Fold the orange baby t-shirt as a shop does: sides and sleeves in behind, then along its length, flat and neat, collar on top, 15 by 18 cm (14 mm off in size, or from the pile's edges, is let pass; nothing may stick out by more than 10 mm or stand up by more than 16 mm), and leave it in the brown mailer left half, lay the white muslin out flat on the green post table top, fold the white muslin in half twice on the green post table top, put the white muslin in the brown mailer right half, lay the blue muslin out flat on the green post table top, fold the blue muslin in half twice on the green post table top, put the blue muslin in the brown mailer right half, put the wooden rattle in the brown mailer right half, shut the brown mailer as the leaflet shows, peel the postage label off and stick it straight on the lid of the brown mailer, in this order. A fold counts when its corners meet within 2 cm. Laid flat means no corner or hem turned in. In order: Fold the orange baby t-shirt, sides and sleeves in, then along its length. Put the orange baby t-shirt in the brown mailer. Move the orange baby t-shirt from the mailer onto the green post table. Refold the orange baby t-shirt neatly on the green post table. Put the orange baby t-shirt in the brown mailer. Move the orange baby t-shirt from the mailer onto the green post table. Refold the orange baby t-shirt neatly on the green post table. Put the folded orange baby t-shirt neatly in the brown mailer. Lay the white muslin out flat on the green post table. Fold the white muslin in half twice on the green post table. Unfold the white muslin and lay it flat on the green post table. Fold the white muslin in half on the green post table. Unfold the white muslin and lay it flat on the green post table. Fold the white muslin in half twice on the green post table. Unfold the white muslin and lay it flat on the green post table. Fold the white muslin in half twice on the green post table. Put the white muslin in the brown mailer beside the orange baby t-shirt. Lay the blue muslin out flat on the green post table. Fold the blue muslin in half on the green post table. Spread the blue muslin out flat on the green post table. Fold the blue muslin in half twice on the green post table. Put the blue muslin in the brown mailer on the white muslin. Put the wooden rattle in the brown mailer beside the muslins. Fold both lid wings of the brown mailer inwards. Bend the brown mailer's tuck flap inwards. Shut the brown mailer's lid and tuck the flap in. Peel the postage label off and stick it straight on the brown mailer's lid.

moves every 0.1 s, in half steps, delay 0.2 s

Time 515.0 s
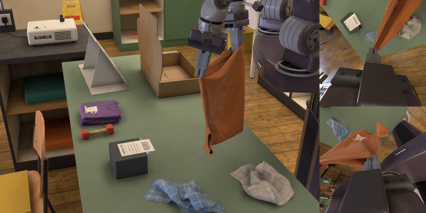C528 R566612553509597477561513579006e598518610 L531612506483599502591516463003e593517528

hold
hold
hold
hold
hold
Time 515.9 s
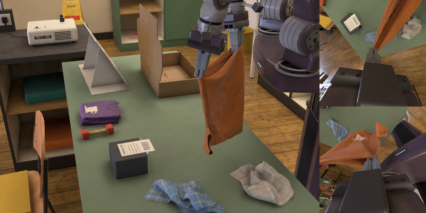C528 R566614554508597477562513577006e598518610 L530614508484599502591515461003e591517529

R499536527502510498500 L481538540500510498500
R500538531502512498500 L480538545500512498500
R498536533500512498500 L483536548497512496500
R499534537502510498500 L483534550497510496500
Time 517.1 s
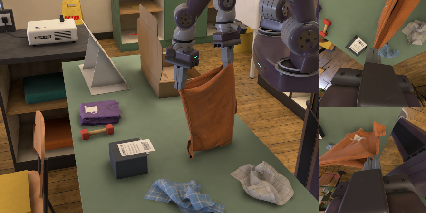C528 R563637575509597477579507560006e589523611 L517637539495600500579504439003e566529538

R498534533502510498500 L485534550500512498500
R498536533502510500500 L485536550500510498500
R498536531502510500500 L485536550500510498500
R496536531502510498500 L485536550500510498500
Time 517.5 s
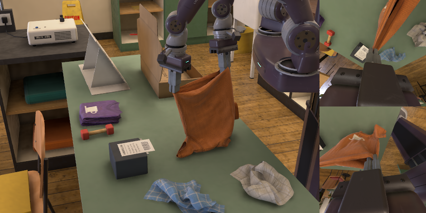C528 R562645582509597477584505554006e583527611 L513645550497600500574502433003e559536544

R496538533502512498500 L485538550500512498500
R496538531502512498500 L485538550502512498500
R498538531502510498500 L487538549502510498500
R496538533502508500500 L487538547500508500500
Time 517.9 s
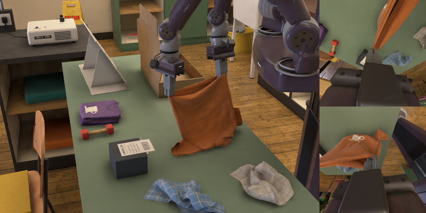C528 R560654589509597477588503547006e577533613 L509654561500600499568499427003e552544551

R496536533500508500500 L485538548500508502500
R496538531500508500500 L485538548500508502500
R494538532502508500500 L485538548500508502500
R494538534502508498500 L487540547502508502500
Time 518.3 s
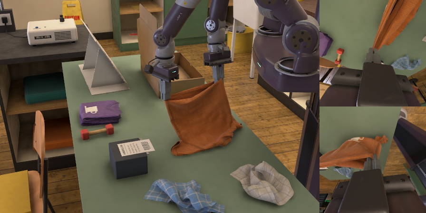C528 R559663596509597477591502541006e573541616 L506663572501600499564499423003e548553558

R494540534502508498500 L487540547502508500500
R492540532502508500500 L486540545500508500500
R492540534502508500500 L486540545500508502500
R492540534502508500500 L488542545502508502500
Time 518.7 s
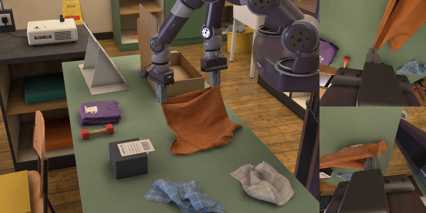C528 R557672604509597477593500536006e567549620 L502672583501600499559498419003e544564565

R492542534502506500500 L489542547503508504500
R493542536502504500500 L488542545501506506500
R493542536500504500500 L488542545501504508500
R491542536500504500500 L486542545501504508500
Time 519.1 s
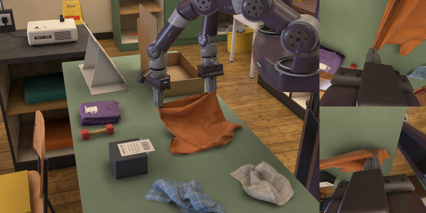C528 R555682612509597477595499532006e563558626 L499682593500600499554499416003e543575572

R491542536502504500500 L488542545501504508500
R491542538502506500500 L488542545501504508500
R489540541 L486542543501504508500
R490538543 L486540545504502509500
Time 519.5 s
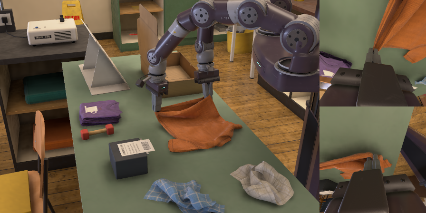C528 R552692620509597477596498528006e559568633 L496692604495600499552502415003e543588577

R490534543 L488536543504500509500
R489530539 L489532539502500510500
R491524530 L491524530501500508500
R494516522 L494516522503500506500
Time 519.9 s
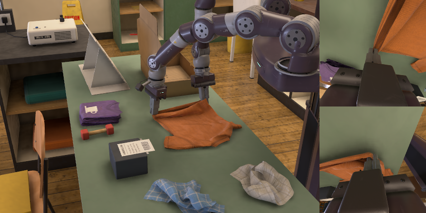C528 R550700630509597477596498528006e555576641 L493701613489599500551506414003e546602581

R498508511 L496508511
hold
L501498496500502502500
hold
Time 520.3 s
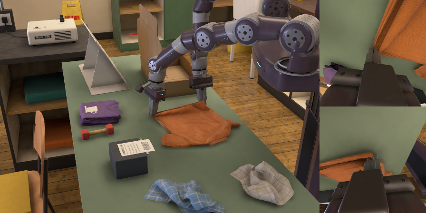C528 R548703633509597477596498528006e554578644 L492703617487599502551508414003e547608582

L502498498
hold
hold
R503498495 L501498496
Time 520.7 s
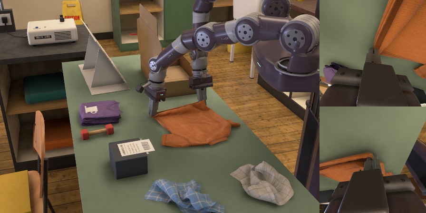C528 R548703633509597477596498528006e554578644 L492703617487599502550508414003e547608582

L503498493
R503498495
hold
hold
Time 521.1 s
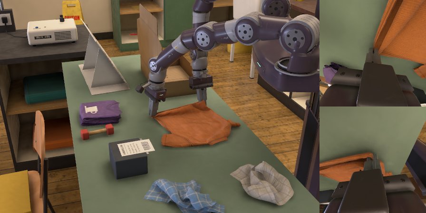C528 R548703633509597477596498528006e555578643 L492703616487599502550508414003e547607582

hold
R502502500500500500515 L500502498499500506514
R504506501500500500516 L498504502500500510515
R510504508 L495504515500500508500
R515502513 L494502523
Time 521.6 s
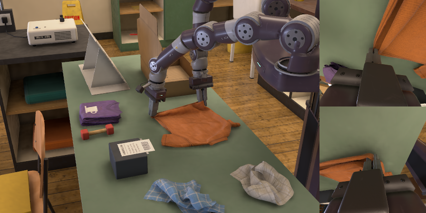C528 R549703633509597477596498528022e555579644 L492704616484599501550509414017e547607583

R512500508 L497500517e511544502
R504498501
hold
hold
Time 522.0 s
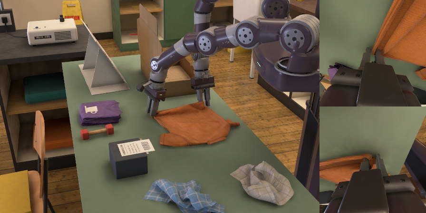C528 R551704635509597477596498528022e556580646 L491704620482598501550510414018e549613583

hold
R502498502 L500500502
R504496511 L498500511e517566491
R505492517500500500503 L499494514502500500505e509540496
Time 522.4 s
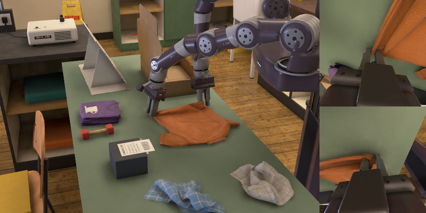C528 R550704635509597477596498528022e556579646 L491704620482598501550510414018e550614583

R504484511 L503486507502500498500
R501476504 L504480501502500498503e487460507
R500470500502500500503 L506470497502500498500e485440509
R498464500502500500505 L509464492501500496504e485436507
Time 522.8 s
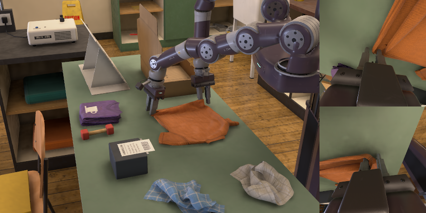C528 R551701638509597477596498528025e556576648 L490702623483599502550510414026e550616584

R498464500500500500500 L509462492501500496500e485444505
R498468498 L507468495499500496500e492462501
R502482498 L504480497
hold
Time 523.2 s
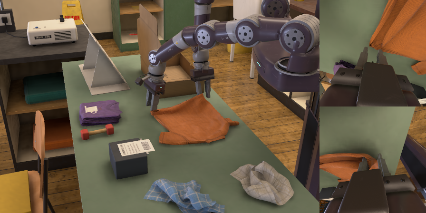C528 R550694638508597477596498528030e557569648 L491696622485599502550509414030e547603585

hold
hold
L504498497
hold
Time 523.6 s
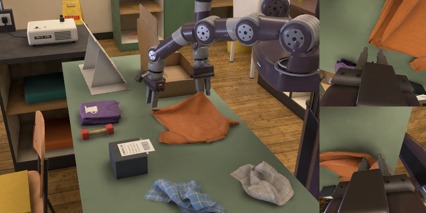C528 R550693638509597477596498528030e557569648 L491694622486599502551508414030e547603585

R502496498500498500503 L505496495502498500503
R497490496500496502500 L510488486502492498500
R495482495501492504504 L516480479499486494504
R492474491501486504500 L521472472501482494500
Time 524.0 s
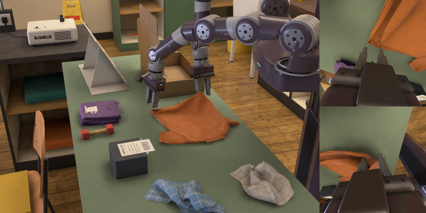C528 R549692638508597478596498529033e557568648 L492694621487599502553509416033e547599585

R488470490501484504506 L528466464500478492506
R486466490501482504500 L531460460500474490500
R486464490501480504505 L532458455500472490505
R486466490501480504500 L532460453500472488500
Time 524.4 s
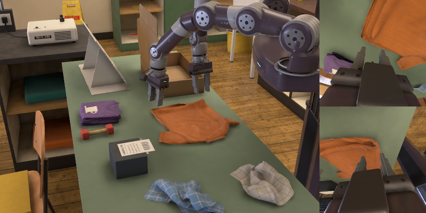C528 R547686637508597479591501541043e557562645 L497687614493600501567506426043e546586583

R486468490501482506504 L532464453498470490503
R486472490501484504500 L529466450499470492500
R486474490501486504500 L529468448499470494500
R488476490501486504500 L526472446499470496500
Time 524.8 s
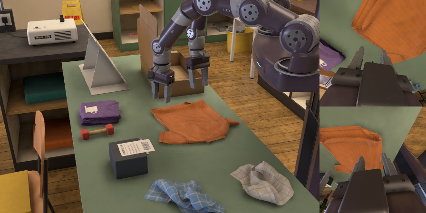C528 R543679635507598481585504553052e558556642 L504679604499600500582501443051e546572578

R488478490503486504503 L526472444500470498504
R488480492503488504500 L526474442498470500500
R486480492503488504500 L525476440498468500500
R488480492502486502500 L525476438500468498500
